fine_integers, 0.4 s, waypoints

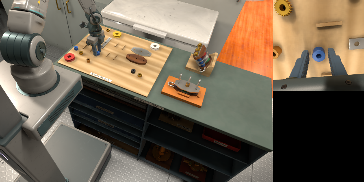R 485 -14 829, 0 -1 -100, 100 -3 0, 35. Base. Camera -315 -535 1585, 62 20 -76, 38 -92 7
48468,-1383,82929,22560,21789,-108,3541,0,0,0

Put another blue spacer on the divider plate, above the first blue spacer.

48478,-1466,83459,22515,21832,-106,0,4,0,0
